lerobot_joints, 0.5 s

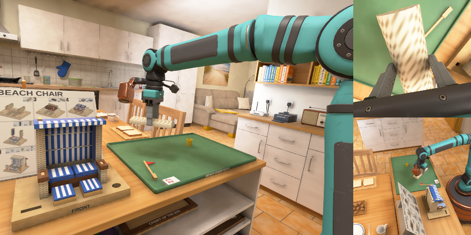R joints -33 4 93 0 83 -32, 597 344 981, 0 0 -100, -91 42 0, 57. Base. Camera -127 427 1136, 95 -24 -18, -22 -97 9
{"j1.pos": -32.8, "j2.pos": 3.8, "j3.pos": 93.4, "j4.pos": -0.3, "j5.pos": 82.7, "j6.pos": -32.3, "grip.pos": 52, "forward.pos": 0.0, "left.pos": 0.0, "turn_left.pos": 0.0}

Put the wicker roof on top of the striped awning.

{"j1.pos": -43.4, "j2.pos": 5.6, "j3.pos": 85.5, "j4.pos": 0.1, "j5.pos": 88.9, "j6.pos": 33.2, "grip.pos": 43, "forward.pos": 0.0, "left.pos": 0.0, "turn_left.pos": 0.0}
